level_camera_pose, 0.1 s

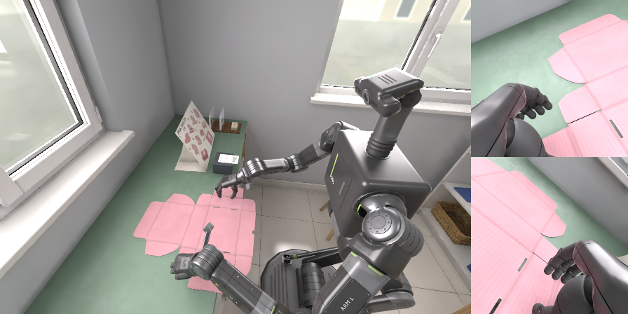R -21 823 747, -13 99 -1, -99 -13 6, 43, tips 15 17 124, 21 75 125, 4 75 125, -12 76 122, -28 79 109. L -130 796 389, 15 94 30, 99 -12 -11, 72, tips 15 -3 125, 21 -90 125, 4 -91 125, -12 -91 122, -28 -92 108. Base. Camera 1611, 2 61 79, 100 -3 0
R495706437487599499401487506043t500500500i500500500m500500500r500500500l500500500 L468699347515594530599488489072t500500500i500500500m500500500r500500500l500500500 B500500500

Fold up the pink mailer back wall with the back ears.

R498704428473596498404473502035t500504500i500495500m500495500r500495500l500496500 L462694348519585549598482493073i499499500
